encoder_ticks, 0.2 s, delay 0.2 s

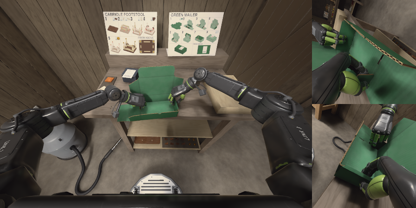R joints 77 35 -84 70 113 -65 -64, 542 -128 912, 0 0 -100, -1 100 0, 4, tips 16 44 120, 22 62 125, 5 64 124, -10 43 56, -22 42 51. L joints 65 42 -79 93 84 -42 -60, 541 100 883, 46 -2 -89, 7 100 1, 0, tips 11 -35 124, 23 -51 125, 6 -50 124, -10 -43 56, -22 -42 51. Torso joints 441. Base. Head 0 49. Camera 102 0 1408, 66 0 -75, 0 -100 0
2921,2446,1090,2847,3338,1306,1315,4,16,44,120,22,62,125,5,64,124,-10,43,56,-22,42,51,2787,2525,1152,3104,3003,1567,1369,0,11,-35,124,23,-51,125,6,-50,124,-10,-43,56,-22,-42,51,441,0,0,2048,2047,2603

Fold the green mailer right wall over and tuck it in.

2922,2447,1089,2853,3336,1310,1321,0,21,72,103,21,46,118,5,50,117,-10,44,55,-21,41,52,2786,2523,1151,3099,3006,1564,1365,33,14,-21,123,24,-70,125,5,-68,125,-10,-41,62,-21,-40,55,441,0,0,2048,2048,2601
